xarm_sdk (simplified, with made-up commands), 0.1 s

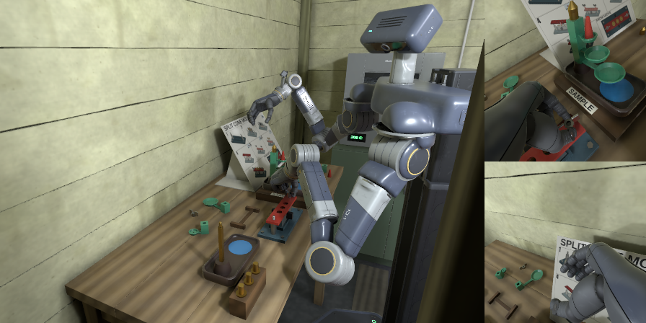R 456 -302 281, 6 70 -71, 100 -9 0, 44, tips 15 17 124, 21 76 126, 4 77 126, -12 77 122, -27 79 109. L 326 -50 81, -23 -30 -93, -80 60 0, 4, tips 16 -33 124, 16 -60 126, 7 -45 65, -10 -42 58, -22 -41 53. Base. Camera 341 925 547, 14 -93 -34, -99 -15 -1
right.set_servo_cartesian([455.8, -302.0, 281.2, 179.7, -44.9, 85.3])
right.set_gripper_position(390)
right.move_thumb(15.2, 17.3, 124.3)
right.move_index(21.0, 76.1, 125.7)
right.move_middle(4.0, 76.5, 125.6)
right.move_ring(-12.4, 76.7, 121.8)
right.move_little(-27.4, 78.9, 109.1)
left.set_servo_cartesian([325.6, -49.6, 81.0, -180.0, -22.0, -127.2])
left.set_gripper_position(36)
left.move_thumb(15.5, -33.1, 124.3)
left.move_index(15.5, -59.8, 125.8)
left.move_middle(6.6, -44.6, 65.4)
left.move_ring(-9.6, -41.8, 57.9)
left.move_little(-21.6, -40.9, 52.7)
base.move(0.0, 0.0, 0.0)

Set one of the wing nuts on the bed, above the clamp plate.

right.set_servo_cartesian([455.7, -301.8, 281.4, 179.7, -44.9, 85.3])
right.set_gripper_position(392)
right.move_thumb(15.3, 17.1, 124.4)
right.move_index(21.0, 76.3, 125.7)
right.move_middle(4.1, 77.2, 125.2)
right.move_ring(-12.4, 76.5, 121.7)
right.move_little(-27.4, 78.7, 109.1)
left.set_servo_cartesian([325.3, -49.6, 80.3, -180.0, -22.0, -127.1])
left.set_gripper_position(50)
left.move_thumb(15.5, -31.6, 124.3)
left.move_index(15.5, -61.3, 125.8)
left.move_middle(6.5, -44.3, 65.9)
left.move_ring(-9.7, -41.9, 59.1)
left.move_little(-21.6, -40.9, 53.7)
base.move(-0.2, -0.1, 0.0)
